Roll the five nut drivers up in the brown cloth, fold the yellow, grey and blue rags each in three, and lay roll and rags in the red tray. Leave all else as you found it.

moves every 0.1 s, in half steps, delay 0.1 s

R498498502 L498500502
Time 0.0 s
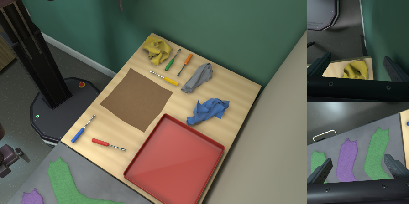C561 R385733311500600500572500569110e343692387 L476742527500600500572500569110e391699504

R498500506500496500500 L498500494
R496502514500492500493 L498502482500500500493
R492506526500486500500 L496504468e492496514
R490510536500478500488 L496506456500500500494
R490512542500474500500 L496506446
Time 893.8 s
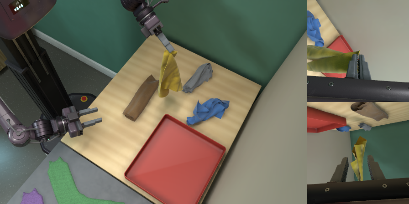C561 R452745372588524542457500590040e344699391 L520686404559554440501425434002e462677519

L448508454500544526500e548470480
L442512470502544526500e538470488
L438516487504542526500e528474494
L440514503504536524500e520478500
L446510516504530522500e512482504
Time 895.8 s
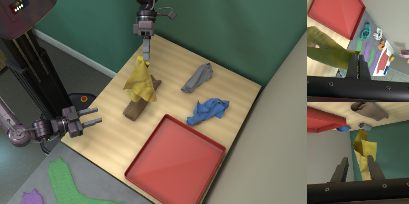C561 R452745372588524542457500590040e344699391 L498691399499567426493426433002e474666517

hold
hold
hold
hold
hold
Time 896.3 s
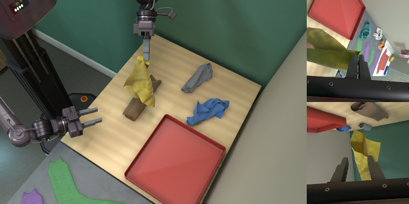C561 R452745372588524542457500590040e344699391 L498691399499567426493426433002e474666517

hold
hold
hold
hold
hold
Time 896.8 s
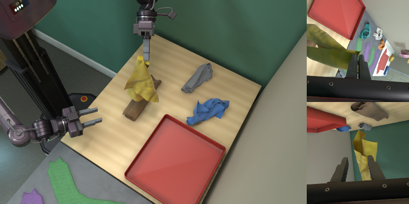C561 R452745372588524542457500590040e344699391 L498691399499567426493426433002e474666517

hold
hold
hold
hold
hold
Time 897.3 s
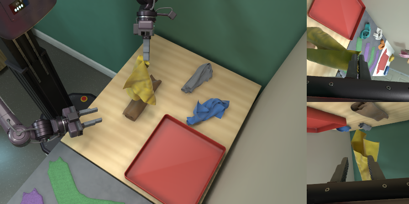C561 R452745372588524542457500590040e344699391 L498691399499567426493426433002e474666517

hold
hold
hold
hold
hold
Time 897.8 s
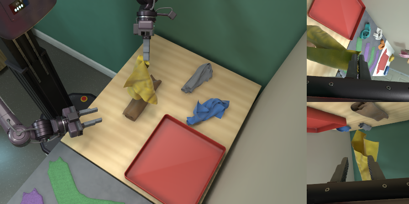C561 R452745372588524542457500590040e344699391 L498691399499567426493426433002e474666517

hold
hold
hold
hold
hold
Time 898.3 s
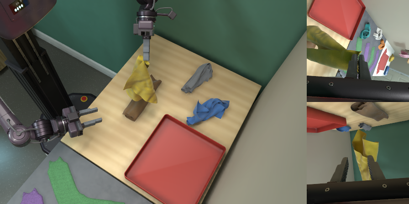C561 R452745372588524542457500590040e344699391 L498691399499567426493426433002e474666517

hold
hold
hold
hold
hold
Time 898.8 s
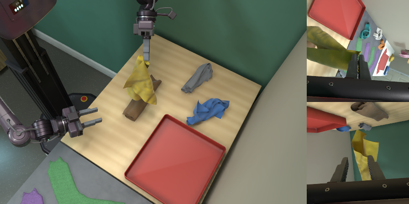C561 R452745372588524542457500590040e344699391 L498691399499567426493426433002e474666517

hold
hold
hold
hold
hold
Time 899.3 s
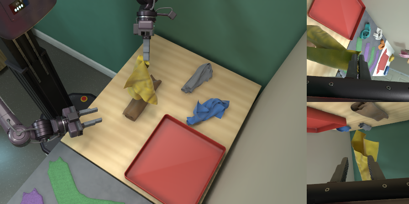C561 R452745372588524542457500590040e344699391 L498691399499567426493426433002e474666517

hold
hold
hold
hold
hold
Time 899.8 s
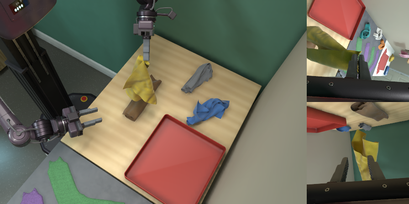C561 R452745372588524542457500590040e344699391 L498691399499567426493426433002e474666517

hold
hold
hold
hold
hold
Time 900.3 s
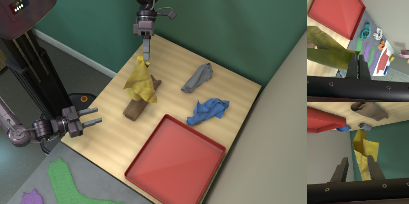C561 R452745372588524542457500590040e344699391 L498691399499567426493426433002e474666517

hold
hold
hold
hold
hold
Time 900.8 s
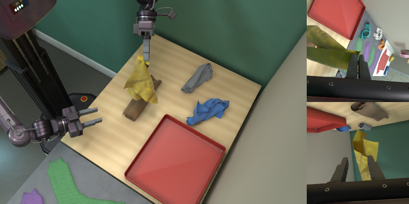C561 R452745372588524542457500590040e344699391 L498691399499567426493426433002e474666517

hold
hold
hold
hold
hold
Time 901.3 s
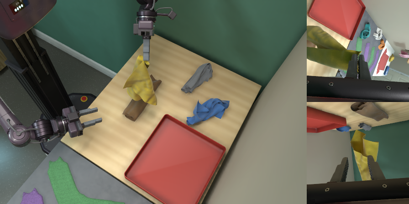C561 R452745372588524542457500590040e344699391 L498691399499567426493426433002e474666517

hold
hold
hold
hold
hold
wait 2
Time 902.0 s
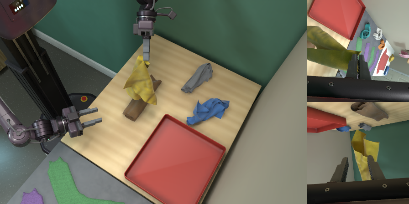C561 R452745372588524542457500590040e344699391 L498691399499567426493426433002e474666517

hold
hold
hold
hold
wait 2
R498496500e484498484
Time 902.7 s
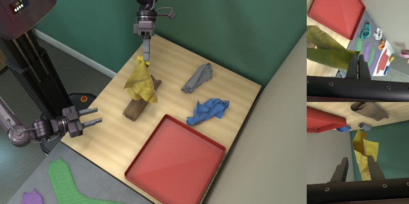C561 R452745372588524542457500590040e344699391 L498691399499567426493426433002e474666517

Re464494460
Re454488444
R496498498e457484438
Re463482436
Re469480436
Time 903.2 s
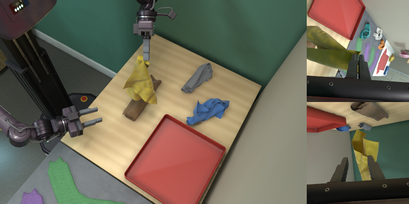C561 R452745372588524542457500590040e335696381 L498691399499567426493426433002e474666517

Re473478434
Re479476434
Re487474434
Re493472436
Re496474442
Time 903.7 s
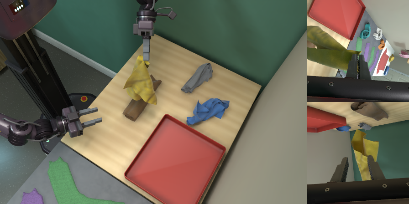C561 R452745372588524542457500590040e328690363 L498691399499567426493426433002e474666517

hold
hold
hold
R502494508500502500500
R506488516500504500500
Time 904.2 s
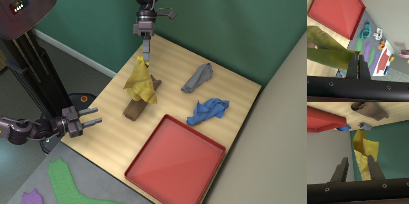C561 R452745372588524542457500590040e327686356 L498691399499567426493426433002e474666517

R512482524500506500500
R516478530500508500500e496504516
R518474534500508500500e496506520
R518470536500510500500
R520470538500510498500
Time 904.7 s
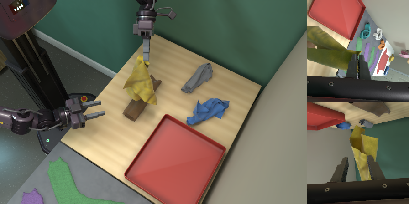C561 R455740379590524537462500593040e325687360 L498691399499567426493426433002e474666517

R520472538498510498500
R518474536498510500500
R516474532500508500500
R512480524500506500500
R508486516500504500500
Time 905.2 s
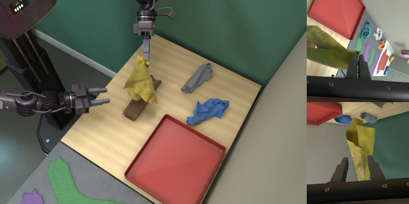C561 R461732389593524528471500596040e325690369 L498691399499567426493426433002e474666517

R502492508
R498496502500502500500
hold
hold
R502498502
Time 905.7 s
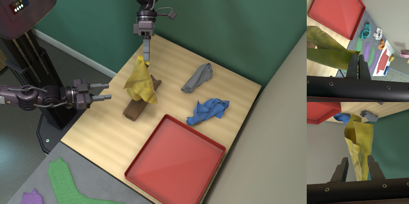C561 R462731391593525526473500596040e325690372 L498691399499567426493426433002e474666517

R508496504500500500496
R516494506
R520492508500500500493
R522492508
R524492508500500498497
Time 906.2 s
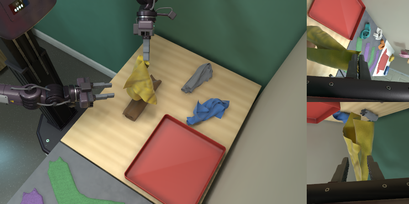C561 R466730392593525526473500596032e328692373 L498691399499567426493426433002e474666517

R526496508
R526498508500500500497
R524498508
R524500508500500500497
R524502508
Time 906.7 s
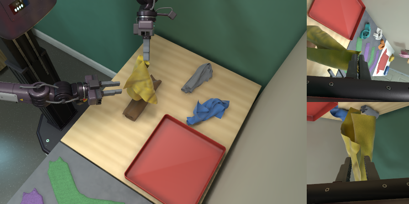C561 R473729394594524526473500596026e334695374 L498691399499567426493426433002e474666517

R522502506
R514504504
R510500504
hold
R498500500
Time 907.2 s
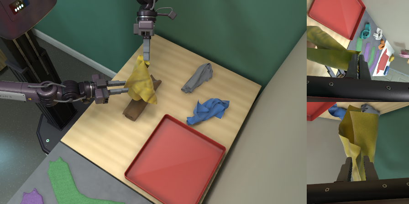C561 R479730396594524526473500596023e340698376 L498691399499567426493426433002e474666517

hold
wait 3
R498498498
hold
R496498498
R496498498
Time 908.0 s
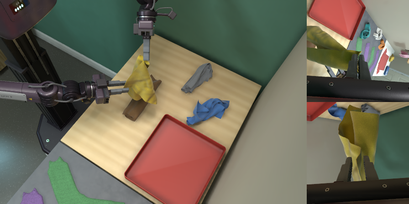C561 R480730396594524526473500596023e340698376 L498691399499567426493426433002e474666517

hold
hold
R498498500500500500491
hold
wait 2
R496498498500500500494
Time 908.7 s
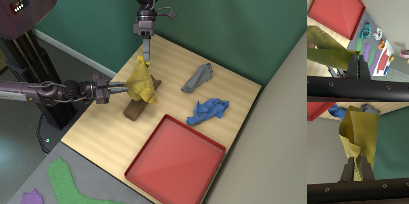C561 R480730396594524526473500596014e340698375 L498691399499567426493426433002e474666517

hold
R498500498
R498500500
R498498500500500500495
hold
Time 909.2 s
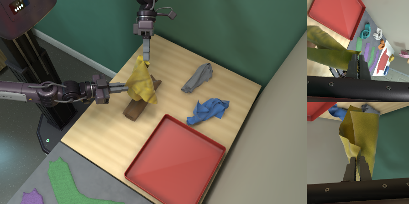C561 R480730396593524526473500596007e340698375 L498691399499567426493426433002e474666517

hold
hold
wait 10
R494498492496498502500 L494498496500496500500
R490494482492498504500 L494496492500492500500
R486492470486498506500 L492498488502488500500
